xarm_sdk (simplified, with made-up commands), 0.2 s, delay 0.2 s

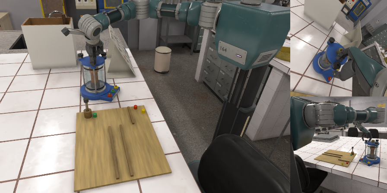R 533 -424 223, 0 -1 -100, -36 -93 1, 40, tips 15 19 124, 24 75 125, 7 74 125, -10 40 66, -21 39 58. Base. Camera 785 510 644, -43 -72 -55, -87 49 4
arm.set_servo_cartesian([532.9, -424.1, 223.2, 179.5, -0.1, -21.0])
arm.set_gripper_position(355)
arm.move_thumb(15.0, 19.2, 124.1)
arm.move_index(24.2, 74.5, 125.4)
arm.move_middle(6.6, 74.2, 125.4)
arm.move_ring(-10.0, 40.3, 66.1)
arm.move_little(-21.2, 39.4, 58.5)
base.move(0.0, 0.0, 0.0)

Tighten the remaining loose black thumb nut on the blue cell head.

arm.set_servo_cartesian([531.5, -424.1, 223.7, 179.6, 0.1, 20.0])
arm.set_gripper_position(358)
arm.move_thumb(15.2, 19.3, 124.2)
arm.move_index(24.2, 75.5, 125.4)
arm.move_ring(-10.1, 40.4, 65.4)
arm.move_little(-20.8, 39.4, 58.7)
base.move(-0.1, 0.0, 0.0)
